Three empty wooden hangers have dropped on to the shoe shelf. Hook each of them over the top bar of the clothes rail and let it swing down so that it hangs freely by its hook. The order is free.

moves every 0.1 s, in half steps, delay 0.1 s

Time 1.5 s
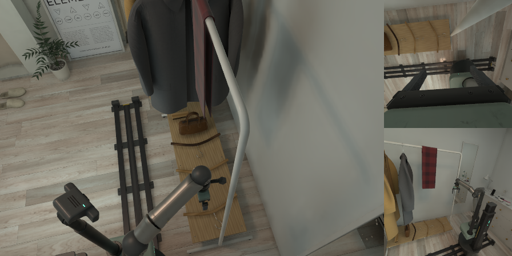C558 R500819362500600500520500402110e436793307

hold
B500503500
B500510500
B500520500
B500530500
B500539500
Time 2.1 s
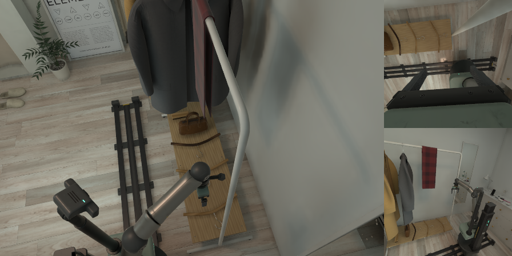C558 R500819366500600500520500402110e435793312

B500546500
B500553500
B500559500
B499563500
B499565500
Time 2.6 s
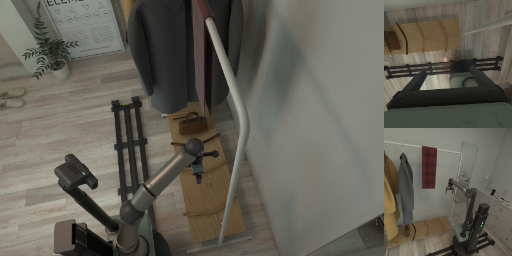C558 R493819396500600500520500402110e430793338

B500566501
B500567501
B500565500
B500561500
B500556500
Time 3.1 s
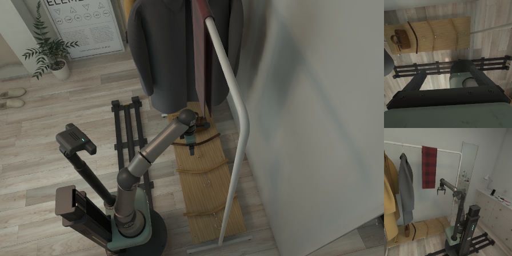C558 R486819432500600500520500402110e422793374

B500551500
B500544500
B500536500
B500527500
B500518500
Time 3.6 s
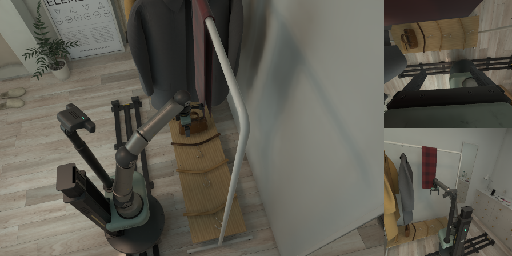C558 R480819456500600500520500402110e417793400

hold
hold
hold
hold
hold
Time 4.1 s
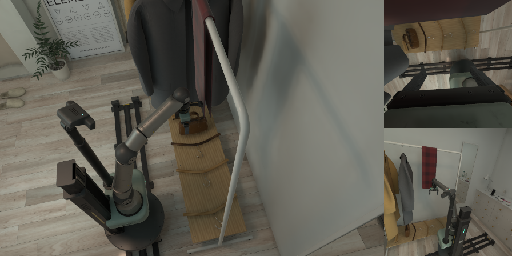C558 R480819459500600500520500402110e416793404

R500516503
R500534508
R499560514
R499584520500500497500
R500598524500500494500
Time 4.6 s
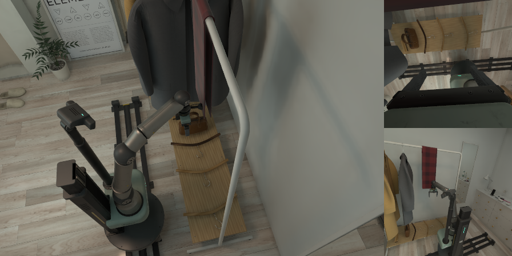C558 R480829462500600500520500402110e414792403

R499602525502502493500
R499604528503502489500
R500602530503502486500
R502602531502502487500
R502602531502502487460
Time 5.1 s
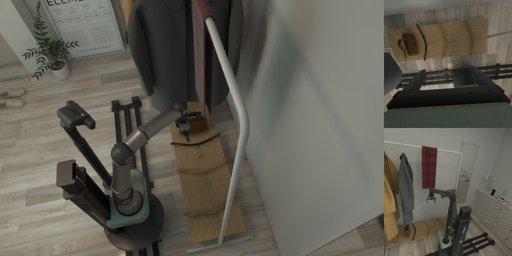C558 R480858469510600501519500402110e412791403

R500600533502502487460
R499600534503502486460
R500600535503500486489
R499600537502500487500
R500600538502502487500
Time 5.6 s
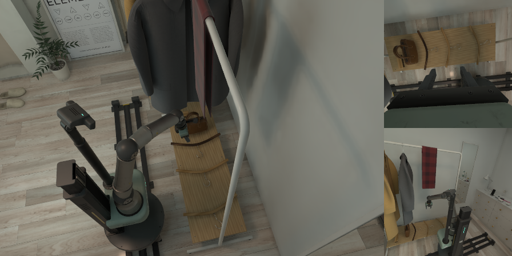C558 R480886479522598503517499402060e416794409

R500596541503502486500
R500596541502502487500
R498596542502502487500
R498596545502502487500
R497596547502502487500
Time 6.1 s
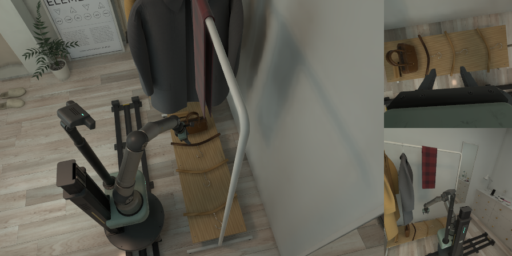C558 R480913490533594504515499401060e424801424

R498594548502502487500
R497592549503502486500
R498592551503500486500
R497590552503500489500
R496590555503502489500
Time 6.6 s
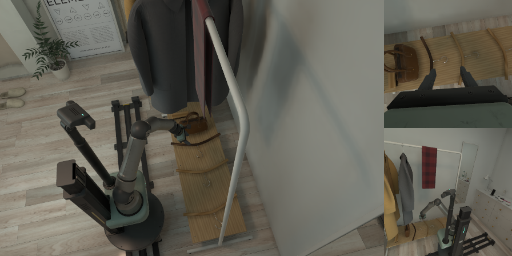C558 R479937502544590505514499401060e424816449

R496588558502502487500e473584582
R496586561502502487500
R496584561502502487500
R495584565503502489500
R495582565503500489500
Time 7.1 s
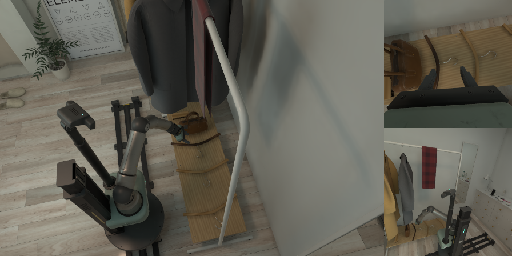C558 R478964520554584506512499401060e417840471

R496578564502500490500
R495570562502502490500
R497552547502502493500
R497532530500500494500
R499514514
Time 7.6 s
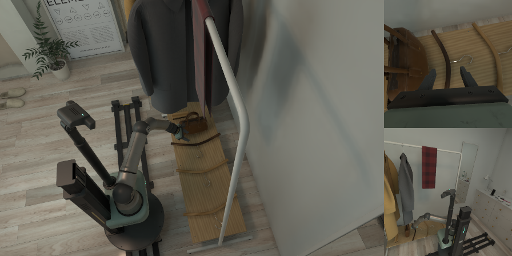C558 R476983535561579506511499401060e412865481

R498504504501500499500
hold
hold
hold
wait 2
R506512500500500500497
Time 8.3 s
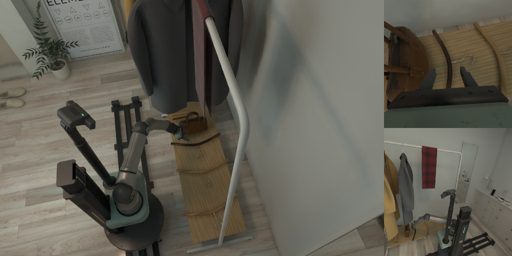C558 R476984536561579506511500401060e412868482

R514530501500500500496
R525556501
R534576501500500500496
R537588499
R535586500501500501495e537592487
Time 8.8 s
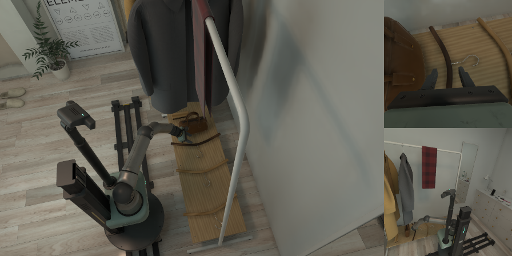C558 R481995537561579506510500401052e416880482

R525576501e532584484
R517562501e520570484
R508548500e510556488
R503536500e505542490
R499524501e503528492
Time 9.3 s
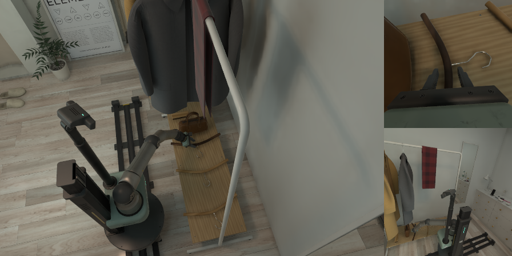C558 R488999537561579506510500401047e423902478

R500516500500500500497
R500506500500500500497
hold
hold
R500502500500498500460
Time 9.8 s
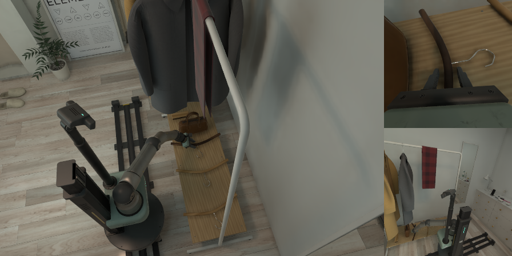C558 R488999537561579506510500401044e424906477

R500502500500498500460
R500502500500500500484
hold
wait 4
R502494496
R502482493
